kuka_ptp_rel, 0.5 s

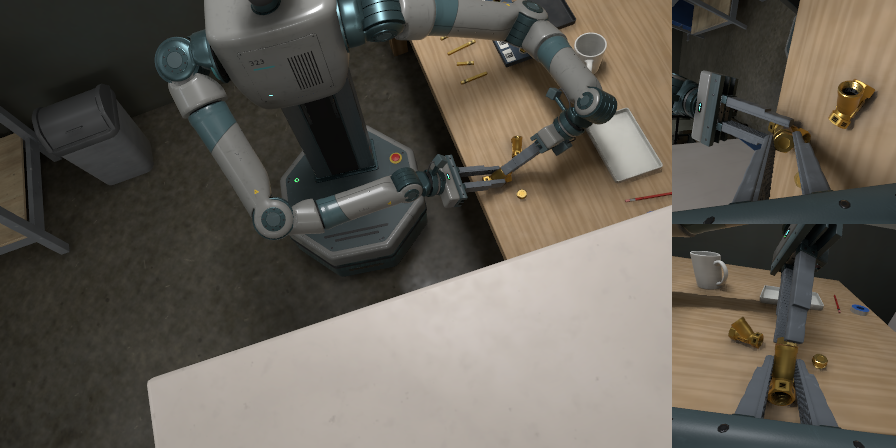R joints 59 -13 -100 84 44 -20 17, 365 455 30, -8 91 -41, 100 9 0, 29. L joints -20 55 33 103 105 -102 -149, 361 490 60, 7 -70 -71, -44 62 -65, 26. Torso joints 711. Camera 1033 223 1446, -40 -13 -91, 14 97 -20

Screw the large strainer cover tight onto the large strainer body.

R: PTP_REL {A1 0.00, A2 -0.05, A3 -0.02, A4 -0.02, A5 0.02, A6 -0.01, A7 0.02}
R: GRIP(0.0)
L: PTP_REL {A1 0.20, A2 0.23, A3 -0.34, A4 0.06, A5 -0.14, A6 -0.03, A7 -0.06}
L: GRIP(48.0)
